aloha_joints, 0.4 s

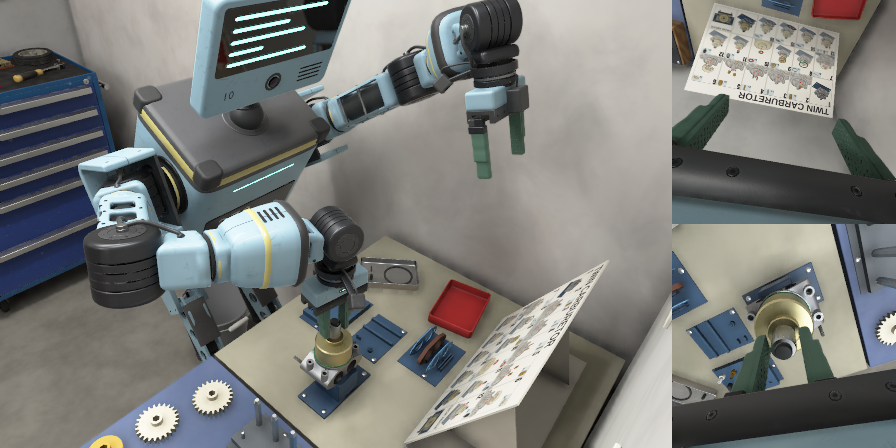R joints 137 31 -103 105 -76 82 83, 484 -118 167, 2 1 -100, -20 -98 -1, 32. L joints 153 9 -84 44 -85 106 -144, 622 125 473, 32 0 -95, 0 100 0, 110. Torso joints 384. Base. Camera 894 -598 833, -54 62 -57, 74 67 3
[2.664, 0.158, -1.470, 0.764, -1.486, 1.858, -2.508, 1.00, 2.400, 0.542, -1.799, 1.831, -1.326, 1.438, 1.442, 0.29, 0.384, 0.000, 0.000, 0.000]

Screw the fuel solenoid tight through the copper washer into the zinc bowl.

[2.664, 0.157, -1.471, 0.764, -1.487, 1.857, -2.507, 1.00, 2.347, 0.552, -1.733, 1.829, -1.356, 1.485, 0.537, 0.29, 0.384, 0.000, 0.000, 0.000]
